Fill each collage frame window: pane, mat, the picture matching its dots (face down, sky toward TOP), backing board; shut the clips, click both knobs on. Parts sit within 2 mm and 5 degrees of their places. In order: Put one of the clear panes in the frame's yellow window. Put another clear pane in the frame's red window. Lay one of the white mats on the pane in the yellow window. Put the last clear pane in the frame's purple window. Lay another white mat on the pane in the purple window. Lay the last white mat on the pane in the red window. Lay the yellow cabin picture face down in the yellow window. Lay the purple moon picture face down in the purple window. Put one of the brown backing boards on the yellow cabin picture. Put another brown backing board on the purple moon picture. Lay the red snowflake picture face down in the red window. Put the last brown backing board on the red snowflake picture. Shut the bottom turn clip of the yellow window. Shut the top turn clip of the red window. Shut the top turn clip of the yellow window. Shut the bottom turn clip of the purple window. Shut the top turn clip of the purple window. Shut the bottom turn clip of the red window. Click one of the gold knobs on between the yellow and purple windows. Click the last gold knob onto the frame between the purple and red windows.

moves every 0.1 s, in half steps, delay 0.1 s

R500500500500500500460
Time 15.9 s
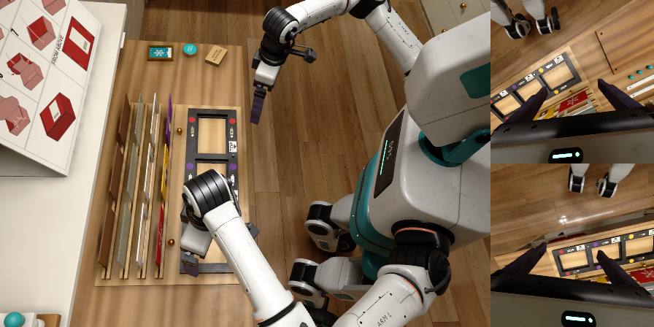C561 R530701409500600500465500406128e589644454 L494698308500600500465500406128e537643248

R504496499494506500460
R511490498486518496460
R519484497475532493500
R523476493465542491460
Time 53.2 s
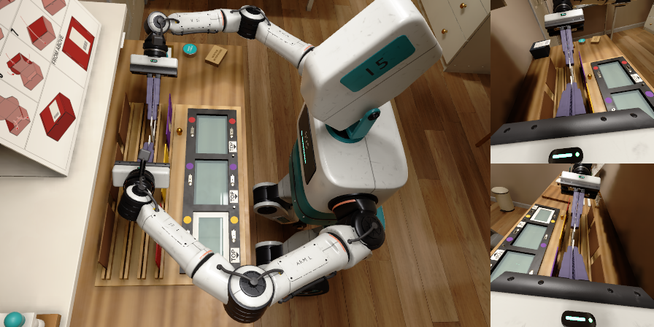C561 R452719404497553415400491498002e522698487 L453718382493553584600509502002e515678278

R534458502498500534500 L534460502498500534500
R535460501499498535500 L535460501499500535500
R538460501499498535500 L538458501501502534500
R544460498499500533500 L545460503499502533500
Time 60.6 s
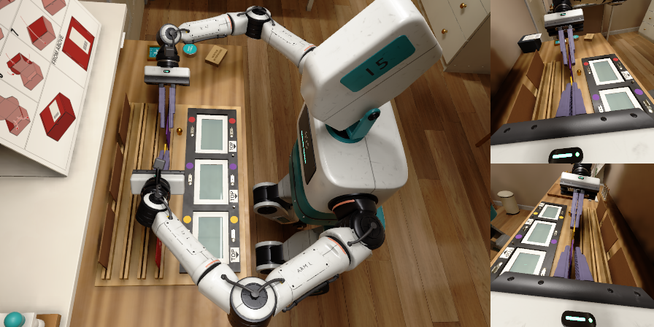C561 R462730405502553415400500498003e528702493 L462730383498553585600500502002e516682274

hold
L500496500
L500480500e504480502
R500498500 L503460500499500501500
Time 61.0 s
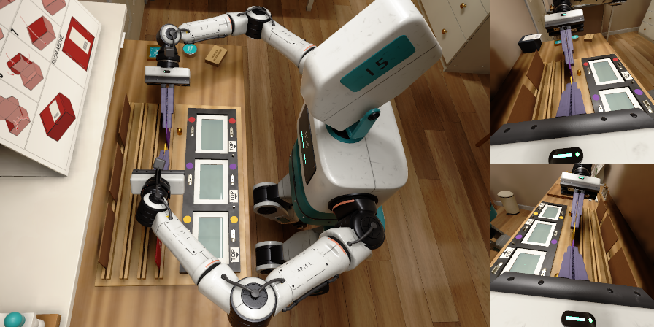C561 R462730404502553415400500498002e528702493 L462730382498553585600500502002e516682274

R500478500 L514454501499500508500
R503458500500500503500e500476503 L530460500500500516500
R516454500501500510500 L544472498500500524500
R533460501500500518500 L554484495498500531500
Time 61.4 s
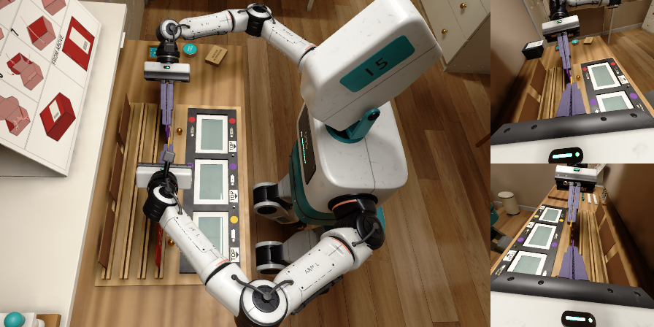C561 R462724404501553415400498498002e528700493 L467721383493553585600508503002e520675271

R550472499498500528500 L560494471497500530500
R560486492498500531500 L557500444497500524500
R560496463501500528500 L553504424497500521500
R554502431503500524500 L549506417496500517500
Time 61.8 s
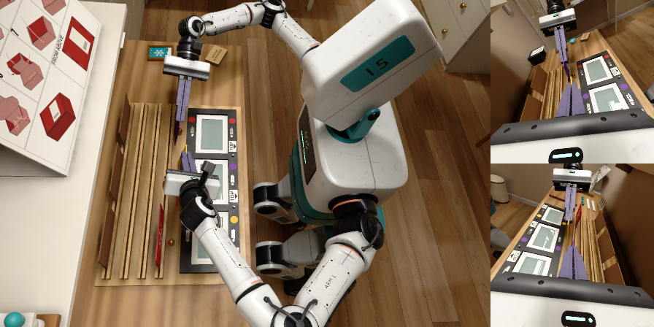C561 R473720403489552415403478499002e540698501 L479720374481552584596529503002e532671259

R549506414503500519500 L545508412495500515500e592524435
R544506411503500516500 L544508413495500515500e596532442
R542506409503500516500 L542508418493500514500e595552448
R542506409503500516500 L539508423495500512500e593566458
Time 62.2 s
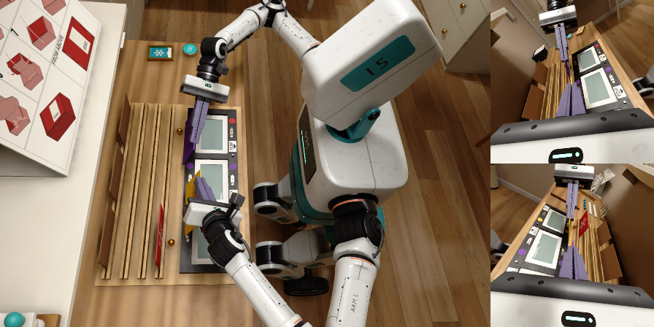C561 R483721384481552417407464498002e540697502 L489721356474551582591542503002e552677245

R541504410502502514500 L531508435495500510500
R539504417502502514500 L524506452497500508500
R531504432502502511500 L515504465497500505500
R523504448501500510500 L510502478497500503500
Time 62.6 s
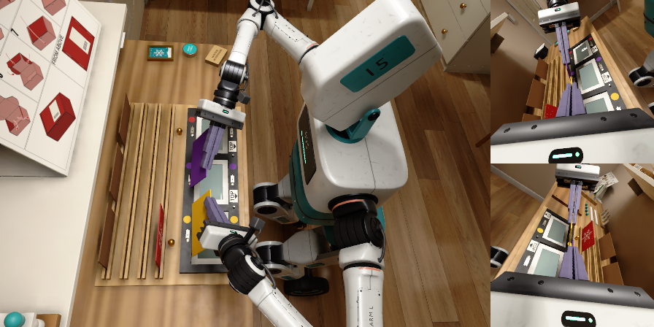C561 R492722365475552418411454498002e529693494 L495722343470550581587549502002e570689238

R515502465e475492474 L504500489499500501500
R510500478500502503500
L500500500
hold
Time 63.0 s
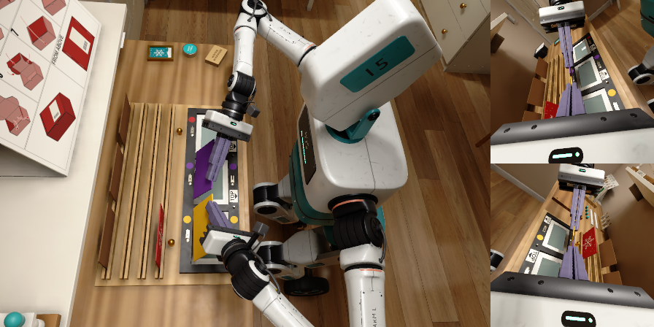C561 R495722358472551419413450498002e523692488 L496722341469551580587550502002e573692237

hold
R500500500
R501504499 L500502500
R506518500 L506516500
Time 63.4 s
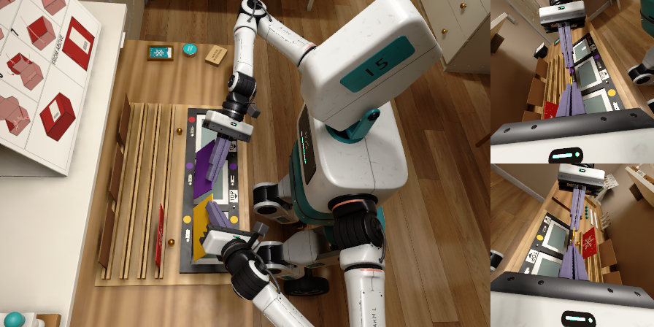C561 R495722358472551419413450499002e523692488 L496722341469551580587550502002e573692237

R511532501 L510532499
R513532502 L510532499
R508526501 L508526501
R501516499500498500500 L501514501
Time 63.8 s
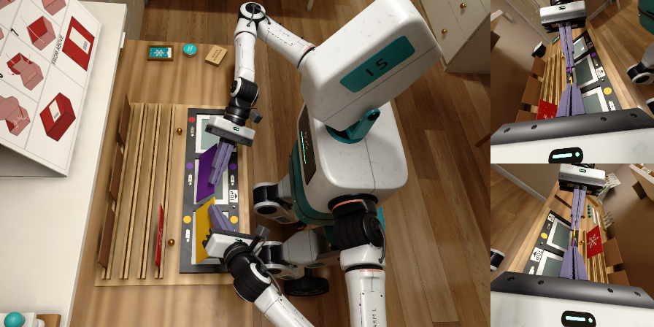C561 R497728358472551419413450499002e523696488 L498728341469551580587550502002e575694237

R495506497499498501500 L494506502500502500500
R493502501496496501500 L492504499506504500500
R493502507492494499500 L492504494510504499500
R491504508492496499500 L492504491508504501500
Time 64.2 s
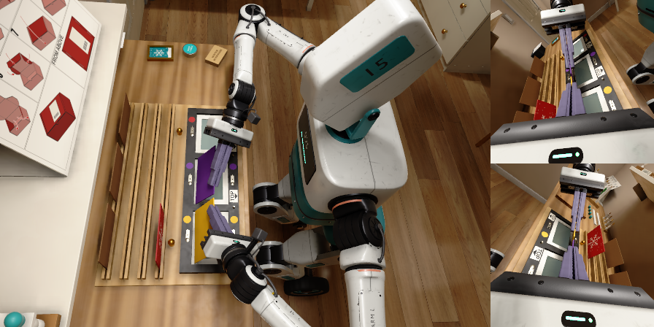C561 R497730358474549417414450498002e523697489 L497730341471548582587550502002e574694237

R491506505496498501524 L493504495504502502524
hold
hold
hold
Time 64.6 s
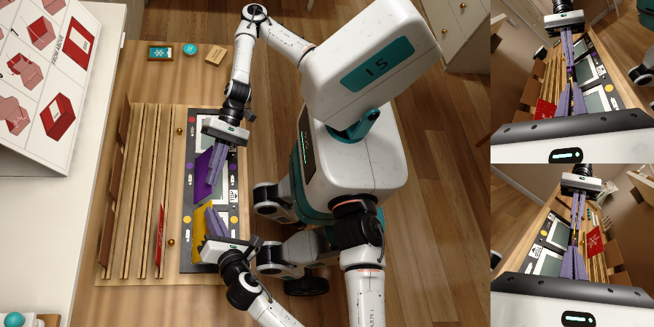C561 R495731359475546415414449498002e526699491 L496730340471546584587550502017e574694237

hold
hold
L499500499
hold
hold
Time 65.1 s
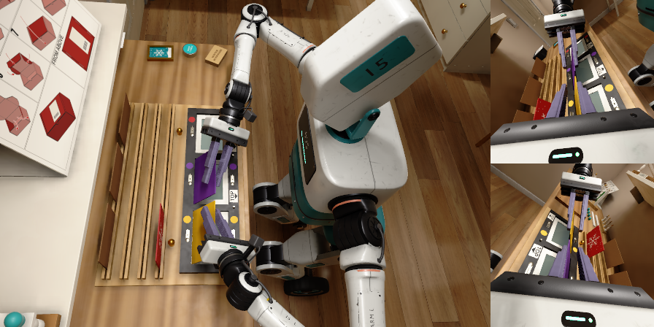C561 R495731359475546415414449498026e526699491 L496730340471546584586550502026e574694237

hold
R514514501499500499500 L514514501
R525528502497502497500 L528530502500502497500
R528536502498502494500 L531538502500502494500
R525538502501500492500 L528540502499500490500
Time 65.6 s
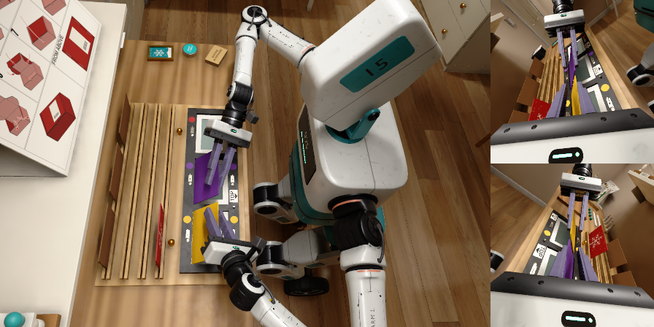C561 R498734359475546415413450499026e526702491 L499733340472546584587549502026e576696237

R524536500502500487500e500510497 L525538502499500487500
R521530500501500483500 L524532500500500484500
R520524501500500482500 L518524500500500482500
R517518501500500482500 L517518501501500480500
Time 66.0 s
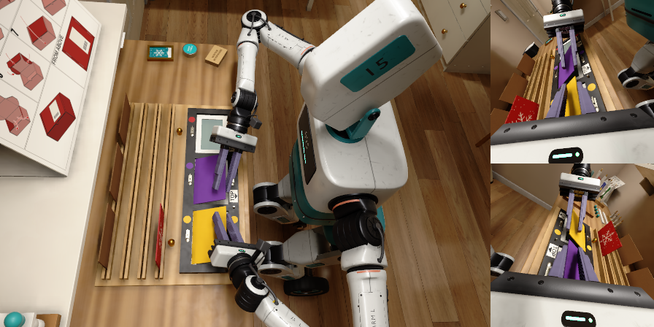C561 R503741359479548415409458499026e527705491 L504741340476548584591542502026e578697237

R514512501501500483500 L514510501501500480500
R510504499502500485500 L513500499500500482500
R510490499508502488500 L503472500499500487500
R506476498515504492500 L486444499499500493500
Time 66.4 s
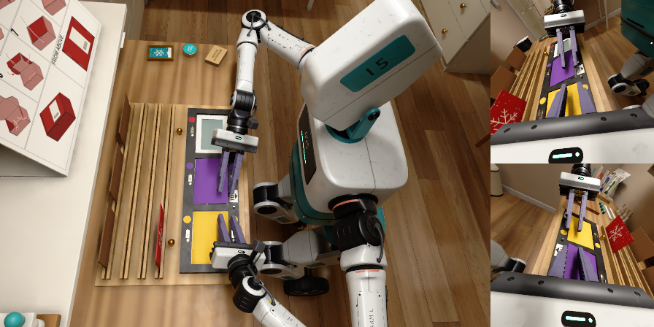C561 R506744360485551415404471499026e527705491 L508744340484551584596528502026e576696237

R489464496519504497500 L452440497500500494500
R466460498519504497500 L420450494500500494500
R435466499509502495500 L404456494502500493500
R412472497499500493500 L400458495502500493500
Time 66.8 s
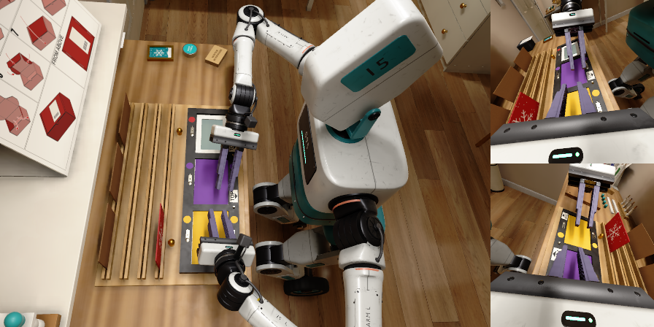C561 R504737359485561422403475499026e521696486 L498732339486552584597523502026e567690238

R400476498493500493500e484500482 L400460495501500492500
R398478497492500494500 L398466494499500493500
R398478497492500494500 L396476494500498494500
R400478498493498493500 L391490492500498494500
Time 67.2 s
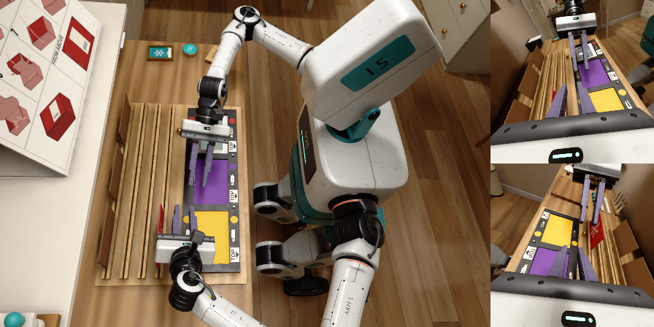C561 R483731359489560421402480499026e518696482 L476723338490553584599516501026e548682245

R398478499493498493500 L390498490501498492500
R400478498495500494500 L391502492501498492500
R405480498493502495500 L400504492500498494500
R409480497493502495500 L409504490499498496500
